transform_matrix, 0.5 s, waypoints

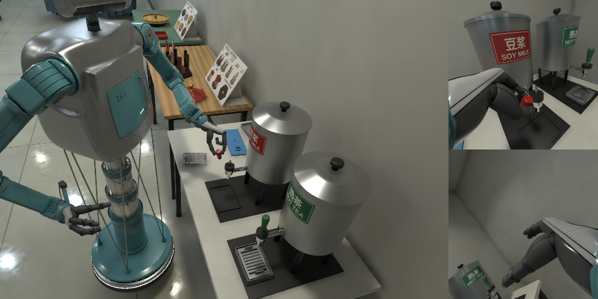R 220 -357 286, 90 41 13, 35 -88 32, 96, tips 15 -12 123, 21 106 124, 4 106 125. L 438 127 244, 36 -51 -78, -91 -37 -18, 12, tips 14 -26 124, 16 -61 126, 6 -45 63. Base. Camera 705 -801 1036, -20 75 -63, 95 31 8
right matrix: -0.246 0.352 0.903 0.220 0.239 -0.881 0.409 -0.357 0.939 0.316 0.132 0.286; gripper: 0.096; thumb: 0.015 -0.012 0.123; index: 0.021 0.106 0.124; middle: 0.004 0.106 0.125
left matrix: 0.198 -0.912 0.360 0.438 -0.780 -0.369 -0.505 0.127 0.594 -0.181 -0.784 0.244; gripper: 0.012; thumb: 0.014 -0.026 0.124; index: 0.016 -0.061 0.126; middle: 0.006 -0.045 0.063
base: 0.000 0.000 0.000

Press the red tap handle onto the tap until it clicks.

right matrix: -0.246 0.352 0.903 0.220 0.239 -0.881 0.408 -0.357 0.939 0.316 0.132 0.286
left matrix: 0.270 -0.830 0.487 0.465 -0.493 -0.554 -0.670 0.133 0.827 -0.059 -0.559 0.293; gripper: 0.000; thumb: 0.016 -0.036 0.122; index: 0.017 -0.052 0.123
